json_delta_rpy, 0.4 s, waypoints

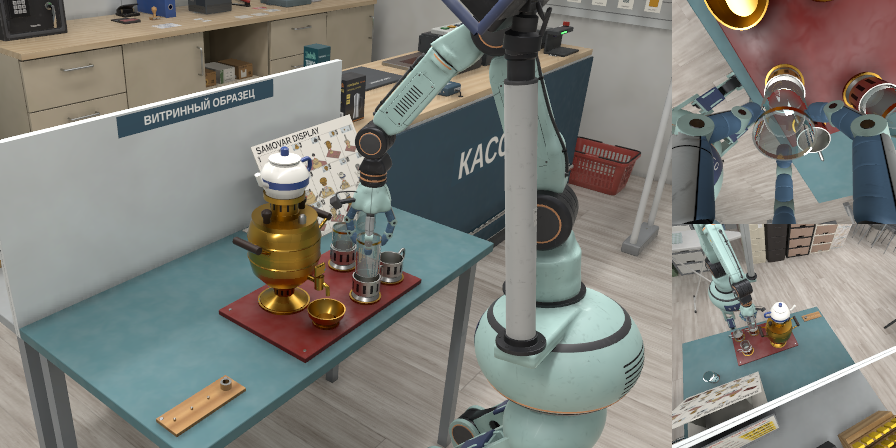R 327 92 148, 0 0 -100, 57 -82 0, 52, tips 0 -34 146, 29 18 146, -29 17 146. Base. Camera -483 1224 879, 56 -70 -44, -77 -64 3

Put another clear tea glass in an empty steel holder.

{"arm": {"position": {"x": 0.4, "y": -0.1, "z": -7.2}, "rotation": {"roll": -0.1, "pitch": -0.1, "yaw": 0.0}, "grip": 0.26, "thumb": {"thumb_x": 0.0, "thumb_y": 13.0, "thumb_z": -4.3}, "index": {"index_x": -16.7, "index_y": -10.3, "index_z": -6.2}, "middle": {"middle_x": 16.8, "middle_y": -8.9, "middle_z": -5.9}}}
